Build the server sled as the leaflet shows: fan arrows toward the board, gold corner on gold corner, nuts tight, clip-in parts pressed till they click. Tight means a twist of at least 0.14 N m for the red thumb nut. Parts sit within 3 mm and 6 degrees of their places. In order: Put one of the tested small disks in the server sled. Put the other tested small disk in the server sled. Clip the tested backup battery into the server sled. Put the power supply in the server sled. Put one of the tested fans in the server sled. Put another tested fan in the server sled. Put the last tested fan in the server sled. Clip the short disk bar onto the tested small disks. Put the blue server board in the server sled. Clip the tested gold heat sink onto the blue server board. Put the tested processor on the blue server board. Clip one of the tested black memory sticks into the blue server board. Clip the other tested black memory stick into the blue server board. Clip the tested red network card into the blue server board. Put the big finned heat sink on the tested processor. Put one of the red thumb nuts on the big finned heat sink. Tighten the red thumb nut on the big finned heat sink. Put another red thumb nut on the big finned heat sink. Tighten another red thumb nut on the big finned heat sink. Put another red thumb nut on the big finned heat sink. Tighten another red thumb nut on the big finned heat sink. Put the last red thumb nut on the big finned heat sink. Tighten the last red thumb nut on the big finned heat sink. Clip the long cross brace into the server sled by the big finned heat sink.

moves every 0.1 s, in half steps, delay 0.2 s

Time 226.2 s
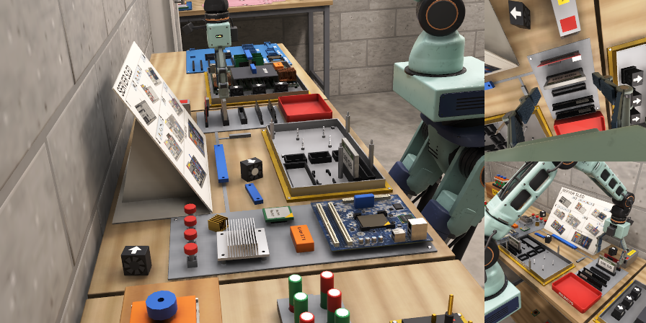C523 R479597621500600500490500600116e555484610

hold
R501512497
R501524497500498500500
R500530500
R500528500
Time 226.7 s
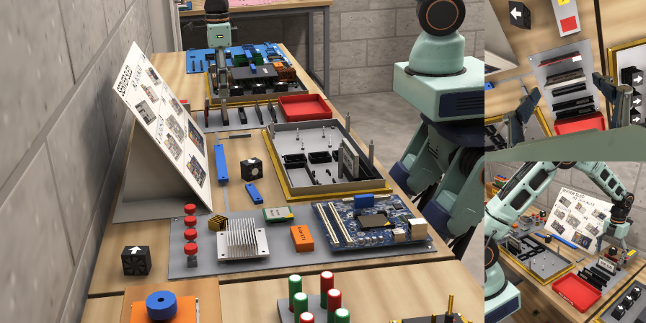C523 R479598621499600500490500600116e555484610

R500520500
R500514500
hold
hold
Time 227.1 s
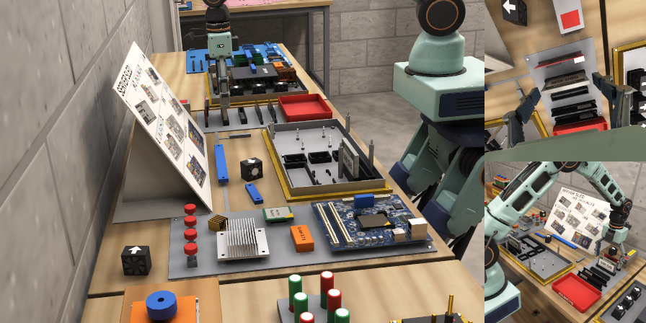C523 R479604621500600500489500599116e553486611

R500500500500500500475
hold
hold
hold
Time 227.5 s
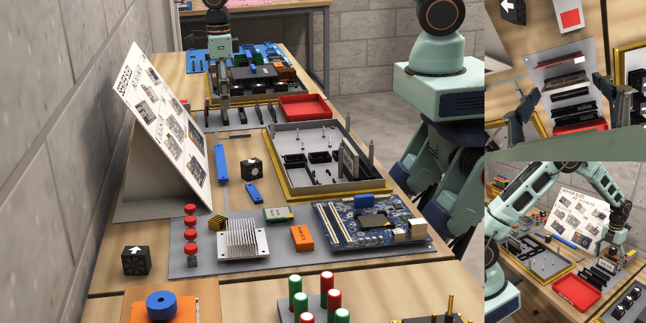C523 R479605621500600500489500599114e553487611

hold
hold
hold
hold
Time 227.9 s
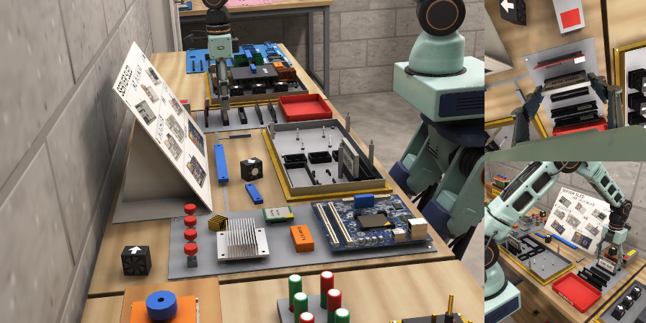C523 R479605621500600500489500599099e553487611

R500488500
R500474500
R504454494
R512440484
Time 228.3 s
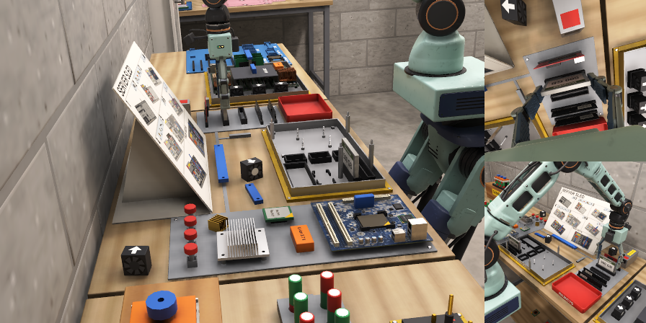C523 R479603621500600500489500599099e553487611

R534436454
R556442425
R570456406
R575468402
